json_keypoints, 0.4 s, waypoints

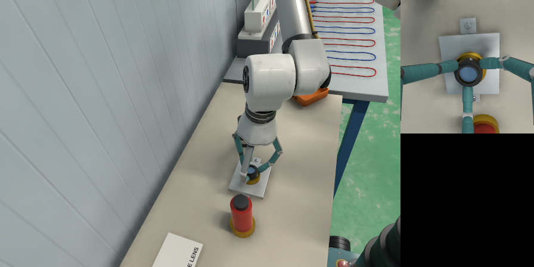R 401 -38 41, 13 -3 -99, -77 62 -12, 33, tips 0 -20 199, 21 12 199, -21 13 199. Camera 308 371 614, 32 -63 -71, -94 -31 -15
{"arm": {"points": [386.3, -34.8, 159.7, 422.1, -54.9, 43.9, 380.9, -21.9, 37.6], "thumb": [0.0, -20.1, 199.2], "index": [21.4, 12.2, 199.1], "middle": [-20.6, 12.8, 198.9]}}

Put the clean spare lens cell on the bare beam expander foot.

{"arm": {"points": [386.2, -35.6, 160.7, 423.5, -57.0, 45.1, 379.2, -21.5, 38.4], "thumb": [0.0, -22.7, 199.4], "index": [23.8, 13.6, 199.4], "middle": [-22.3, 14.3, 199.4]}}
